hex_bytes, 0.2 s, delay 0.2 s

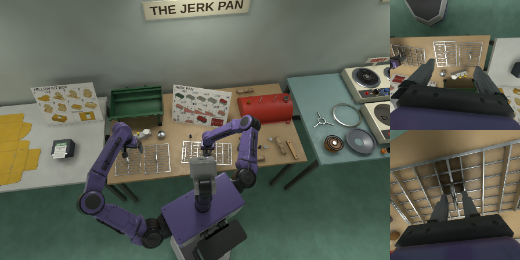R 84 1558 688, 0 100 0, -100 0 6, 35. L -344 1179 530, 0 100 0, -100 0 9, 94. Base. Camera 1591, 0 88 48, 100 0 0

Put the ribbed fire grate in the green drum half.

8017FB7C28038027F8FFF800800800800800800000800800800
